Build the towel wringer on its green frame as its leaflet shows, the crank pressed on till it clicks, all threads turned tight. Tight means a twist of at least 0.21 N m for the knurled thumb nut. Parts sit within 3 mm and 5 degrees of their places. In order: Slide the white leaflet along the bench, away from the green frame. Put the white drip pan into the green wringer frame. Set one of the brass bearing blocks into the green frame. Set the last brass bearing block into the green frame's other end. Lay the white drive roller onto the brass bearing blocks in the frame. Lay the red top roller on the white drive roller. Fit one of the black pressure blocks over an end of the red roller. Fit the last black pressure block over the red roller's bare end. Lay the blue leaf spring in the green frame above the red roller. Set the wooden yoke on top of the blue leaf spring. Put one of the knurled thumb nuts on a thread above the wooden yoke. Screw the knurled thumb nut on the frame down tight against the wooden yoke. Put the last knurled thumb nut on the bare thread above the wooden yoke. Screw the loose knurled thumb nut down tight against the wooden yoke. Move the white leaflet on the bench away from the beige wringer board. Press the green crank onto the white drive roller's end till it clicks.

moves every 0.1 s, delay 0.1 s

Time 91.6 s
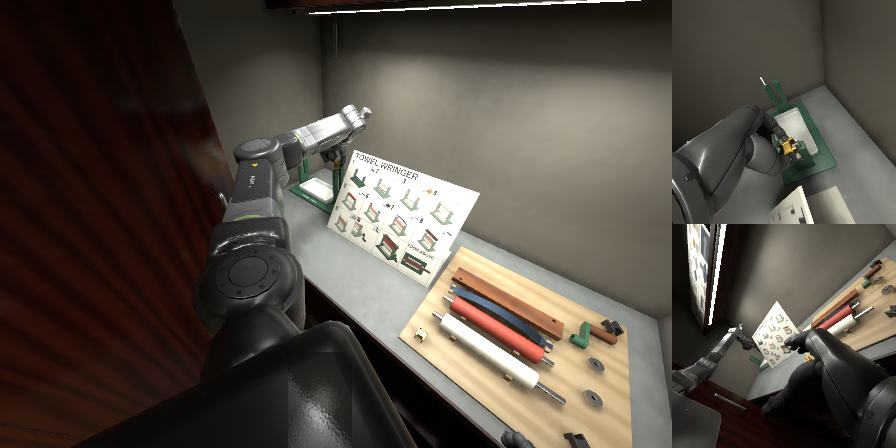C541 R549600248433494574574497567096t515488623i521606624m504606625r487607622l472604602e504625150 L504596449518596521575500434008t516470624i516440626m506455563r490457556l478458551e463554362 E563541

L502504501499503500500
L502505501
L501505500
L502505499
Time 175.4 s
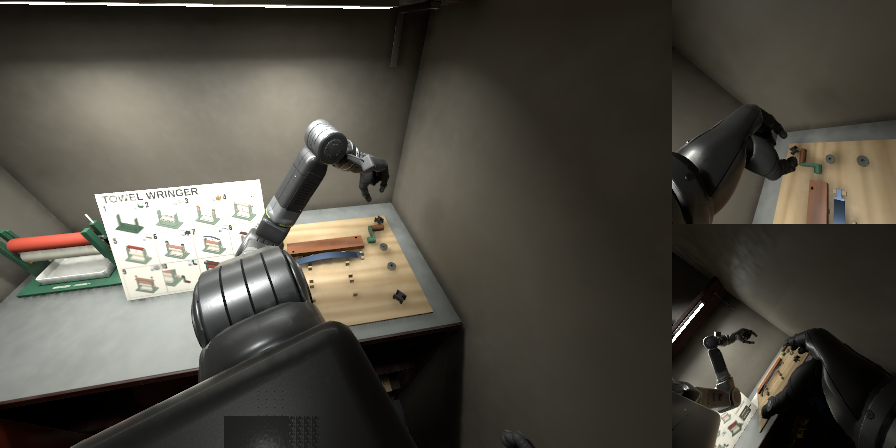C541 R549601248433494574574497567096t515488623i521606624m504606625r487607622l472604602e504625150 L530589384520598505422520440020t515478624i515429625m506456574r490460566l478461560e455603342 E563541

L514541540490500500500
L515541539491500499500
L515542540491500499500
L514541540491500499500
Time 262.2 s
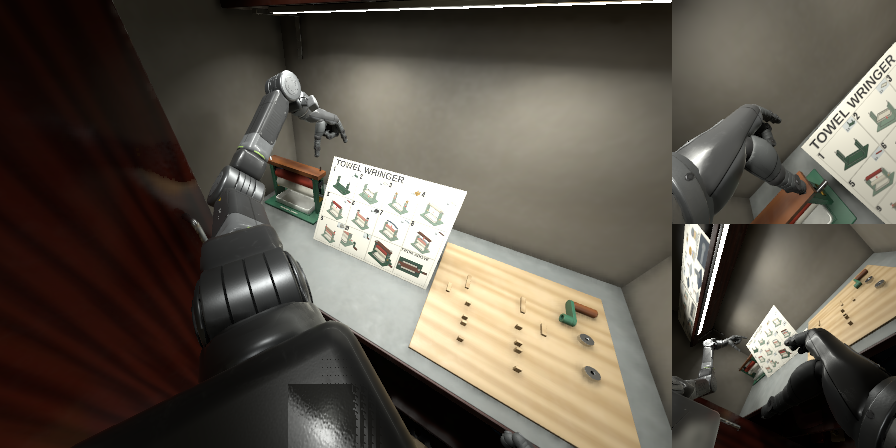C541 R549601248433494574574497567096t515488623i521606624m504606625r487607622l472604602e505625150 L498571430518598507421518441071t515512623i515394624m506457574r490459566l478461560e446570354 E563541

L496487488504500498500
L497491491503500499500
L499495495
hold
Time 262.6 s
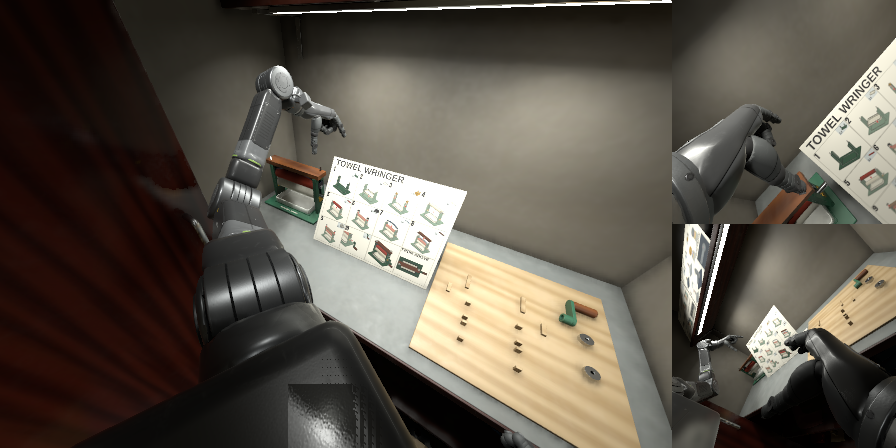C541 R549601248433494574574497567096t515488623i521606624m504606625r487607622l472604602e505625150 L496567426520597512422523442071t515512623i515394624m506457574r490459566l478461560e445574353 E563541

hold
hold
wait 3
L503499499
hold
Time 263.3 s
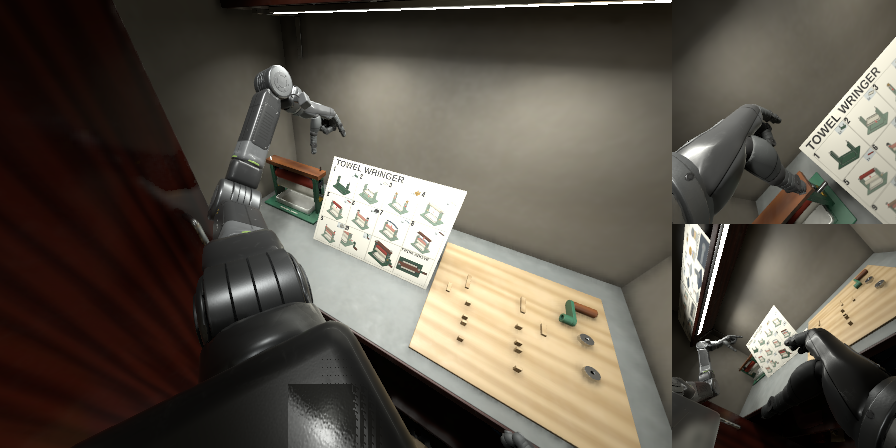C541 R549601248433494574574497567096t515488623i521606624m504606625r487607622l472604602e505625150 L496567426520597512422523442071t515512623i515394624m506457574r490459566l478461560e445574353 E563541

hold
hold
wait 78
Le508506502
Le515510504
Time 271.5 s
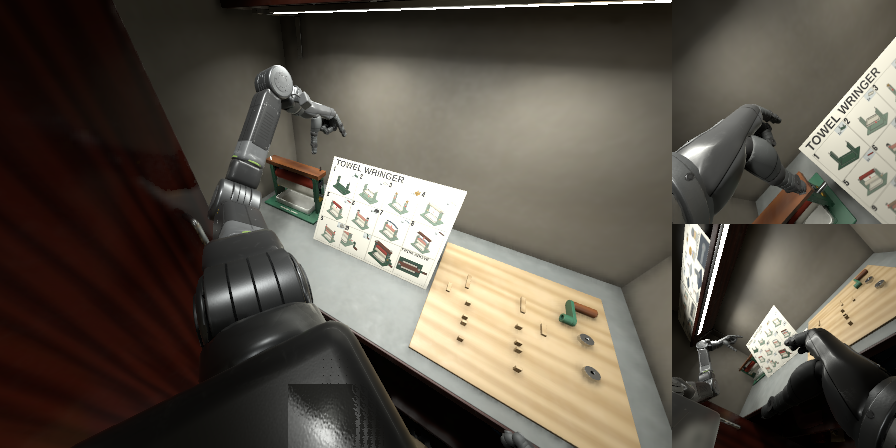C541 R549601248433494574574497567096t515488623i521606624m504606625r487607622l472604602e505625150 L497567426520597512422523442071t515512623i515394624m506457574r490459566l478461560e446574353 E563541

Le517510505
Le517509504
Le517509504
Le518508504
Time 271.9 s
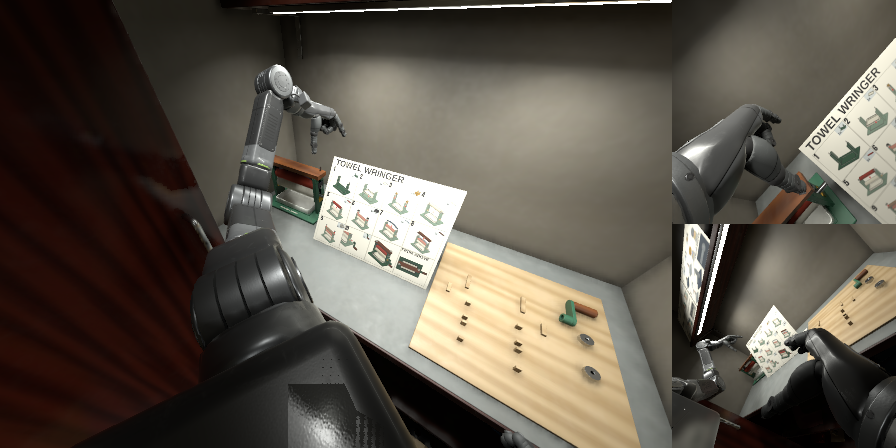C541 R549601248433494574574497567096t515488623i521606624m504606625r487607622l472604602e505625150 L497567425520597512422523443071t515512623i515394624m506457574r490459566l478461560e453578355 E563541

Le520508504
Le521506504
hold
hold
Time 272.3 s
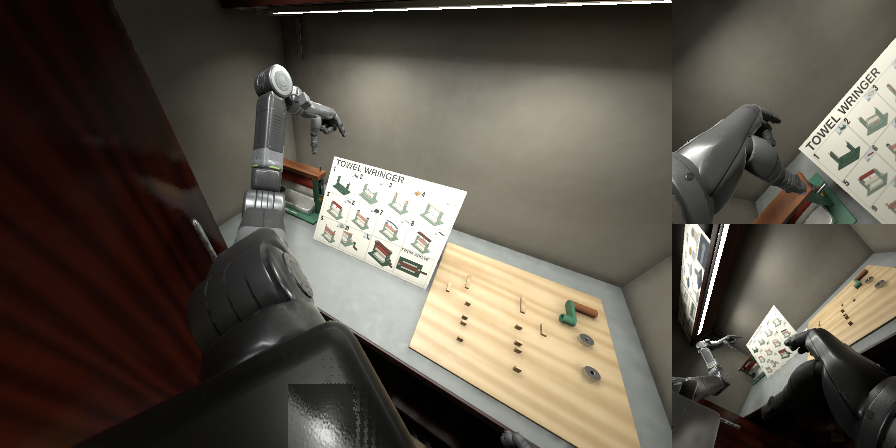C541 R549601248433494574574497567096t515488623i521606624m504606625r487607622l472604602e504624150 L497567425520597512422523443071t515512623i515394624m506457574r490459566l478461560e460581356 E563541

hold
hold
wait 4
L503499498t500498501i500503501
L514499490501500499500t500489502i500512502
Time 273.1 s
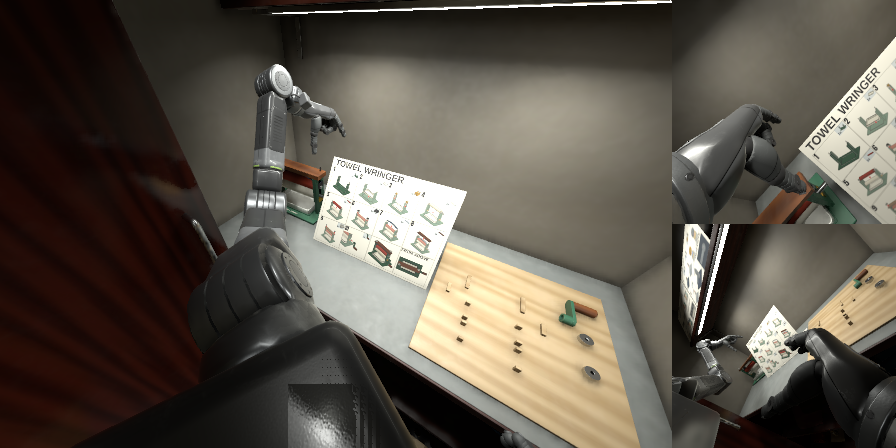C541 R549601248433494574574497567096t515488623i521606624m504606625r487607622l472604602e504624150 L497567425520597512422523443071t515512623i515394624m506457574r490459566l478461560e460581356 E563541

L527500480t500483502i500517502
L539501471501500498500t500486501i500514501
L545501467501500497500t500491500i500511500
L548501465501500497500t500492499i500510499
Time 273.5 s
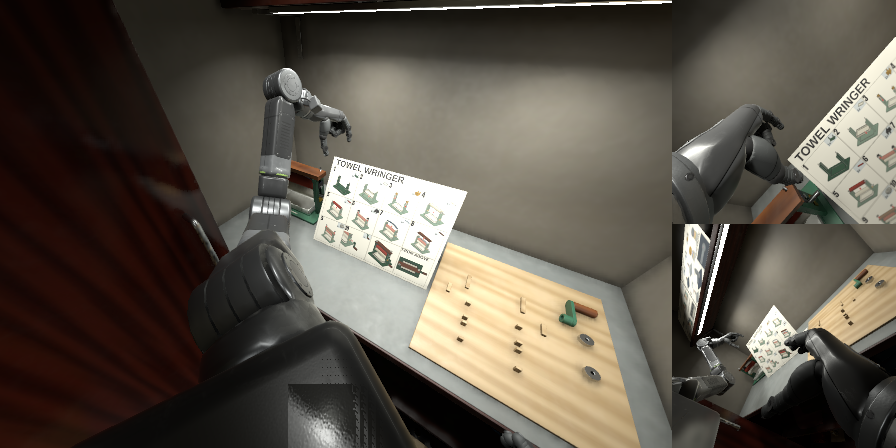C541 R549601248433494574574497567096t515488623i521606624m504606625r487607622l472604602e505624150 L507567417522597513422526443047t515496625i515411626m506457574r490459566l478461560e465588354 E563541

L549501465501500497500t500490500i500510500e519518495
L549501465501500497500t500490500i500504500
L548502465500501497500t500497500i500505500
L547501465501501497500t500498500
